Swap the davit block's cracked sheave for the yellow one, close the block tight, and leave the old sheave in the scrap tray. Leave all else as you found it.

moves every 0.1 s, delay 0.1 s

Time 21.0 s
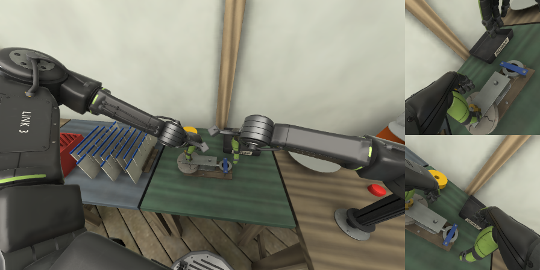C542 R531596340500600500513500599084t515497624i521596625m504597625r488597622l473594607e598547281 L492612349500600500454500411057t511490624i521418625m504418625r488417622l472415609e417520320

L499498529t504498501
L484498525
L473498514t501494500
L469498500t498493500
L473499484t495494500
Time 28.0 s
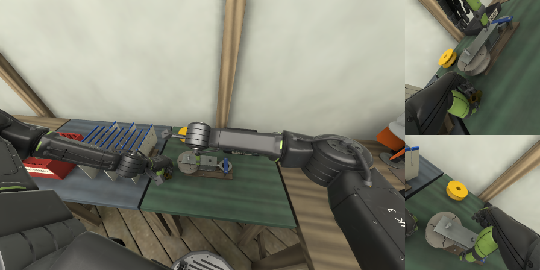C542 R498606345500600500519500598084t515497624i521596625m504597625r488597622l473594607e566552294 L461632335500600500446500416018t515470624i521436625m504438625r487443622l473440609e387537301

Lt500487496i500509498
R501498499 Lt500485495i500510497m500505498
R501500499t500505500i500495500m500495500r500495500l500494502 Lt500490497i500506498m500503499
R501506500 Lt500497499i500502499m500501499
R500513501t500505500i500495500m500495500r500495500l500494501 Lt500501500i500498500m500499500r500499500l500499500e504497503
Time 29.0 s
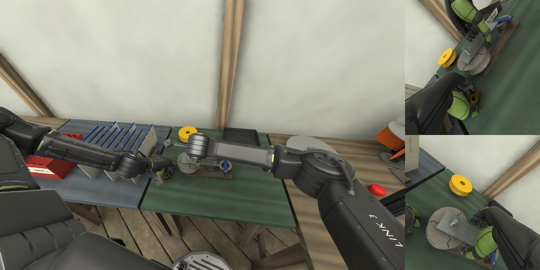C542 R498617346500600500519500598064t515507624i521586625m504586625r488586622l474582611e565562293 L461632335500600500447500415041t515481624i521425626m503426625r487430622l472426610e388537303

Rt500505500i500495500m500495500r500495500l499508498 L501481498t500533495i500465493m501467496r500465497l500467486
Rt500505500i500495500m500495500r500495500 L500473499t500528491i500473489m501467489r500465489l499472483
Rt500504500i500495500m500495500r500495500 L499467499t502522489i500483490l500482487e496477486
Rt500504500i500495500m500495500r500499500 L497463499t499513492i500490493e498470484
Rt500504500i500495500m500498500r500501500 L497463499t499506496i501494495r500495497l500497497e501464484
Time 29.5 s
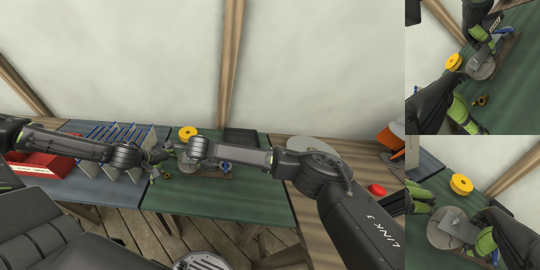C542 R498618347500600500519500598050t515514624i521578625m504579625r488580622l473590609e565563293 L460619335500600500447500415096t516525616i520382617m504379616r487381613l471383593e386530298

R501499498t500504500i501500500m500501500 L497469500l500498498
Rt500505499i500497499m500498499r500499500 L497478500
Rt501513498i500492499m500495499 L498488499
Rt501521496i499486498m500491498r500497500l500499500 L500495499
Rt501523495r500496499
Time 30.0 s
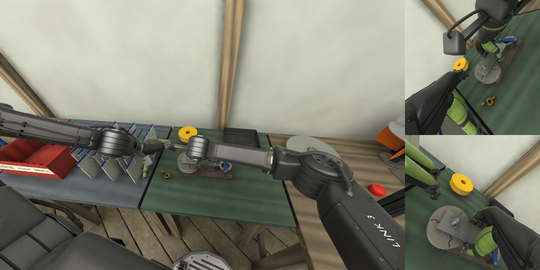C542 R498618347500600500519500598046t515517624i521577625m504579625r488580622l472590609e565563293 L458608335500600500447500415096t515529614i521378613m504378615r487378612l471381590e387516291

Rt502523495i499486497m500491498
Rl500498500
Rt502523495i500486497r500497500
hold
Rl500499500
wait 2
Rl500499500
hold
L501499498
hold
Rl500499500
hold
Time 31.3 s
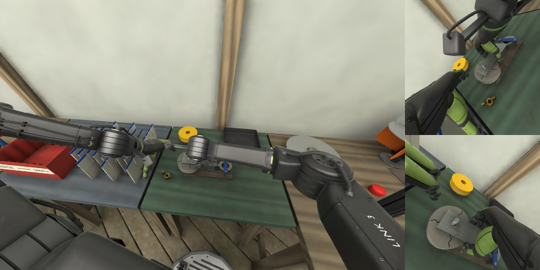C542 R498618346500600500519500598045t515517624i521576625m504578625r487579622l473584609e565563293 L458608335500600500447500415096t515529614i521378613m504378615r487378612l471381590e387516291

hold
R500496499501499502500
R501492499501499503500
R501488499501498503500
R501486499501498503500
R500484499
R500481499
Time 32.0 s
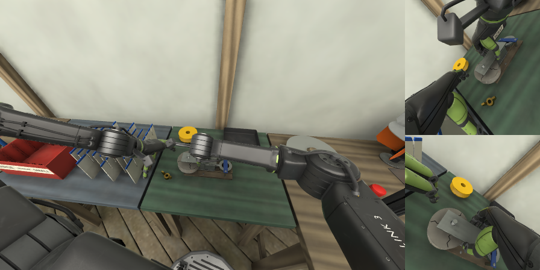C542 R498615346496600501516500599045t516517624i521576625m504578625r487579622l473584609e568562292 L458608335500600500447500415096t515529614i521378613m504378615r487378612l471381590e387516291

R500480499 L501499499
R500482499
R501489499
hold
hold
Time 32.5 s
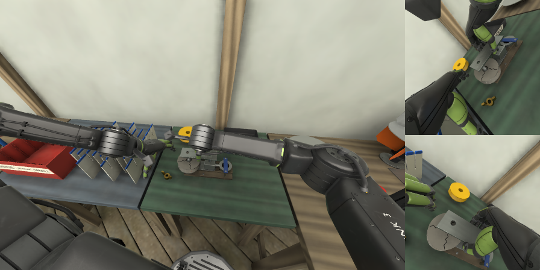C542 R498607347496600501516500599045t516517624i521576625m504577625r487579622l473584609e568558293 L458608335500600500447500415096t515529614i521378613m504378615r487378612l471381590e387516291

hold
R508495490500499500500
R517492481
R526489472500498500500t500524495r501497500l500499500
R531488466500497500500e537499488 L503498499
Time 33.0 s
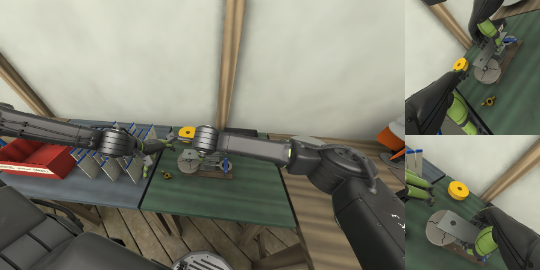C542 R501606343496600501515500599045t516517624i521576625m504577625r487579622l473584609e573557292 L459608335500600500447500415096t515529614i521378613m504378615r487378612l471381590e387516291

R534487463500497501500 L511497503500499500500
R534487462499497500500 L520495509500498500500
R533487463499497500500 L531494515500497500500
R531488465499497500500 L539493519501496500500
R526490472 L544492519501496500500
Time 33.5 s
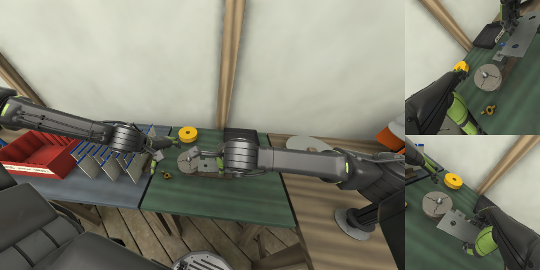C542 R518600324495600501510500600045t516517624i521576625m504577625r488578622l473583609e594555283 L466607339500600500449500414096t515529614i521378613m504378615r487378612l471381590e393515300

R518492480 L542492517500496500500
R509495489500499500500 L531499511500497500500
L517505506
L506504502501499499500i500500501
L501500500
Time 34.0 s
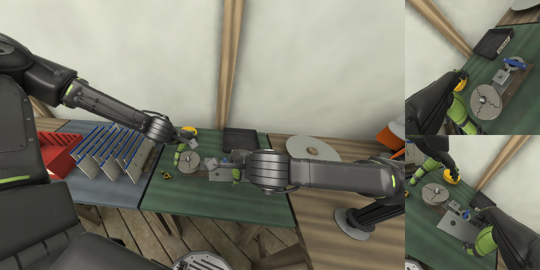C542 R525598315495600501508500600045t516517624i521576625m504577625r488578622l473583609e601554277 L484606346499600499454499411096t515529614i521378613m504378615r487378612l471381590e412512314

hold
R501498498
hold
L498498499
Rt499524495i499486498r500497499l500499500 L492496500500500501500
